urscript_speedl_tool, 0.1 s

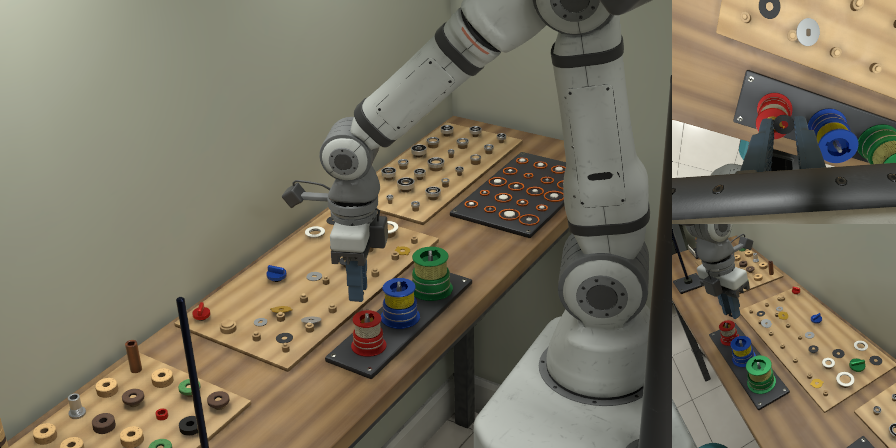R -30 890 1354, -1 100 1, 20 0 98, 20. Camera 994, -3 50 87, 100 7 0

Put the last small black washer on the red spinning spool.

speedl(in_tool([-0.027, -0.029, 0.013, 0.00, 0.00, 0.00]), a=5)
rq_move(215)
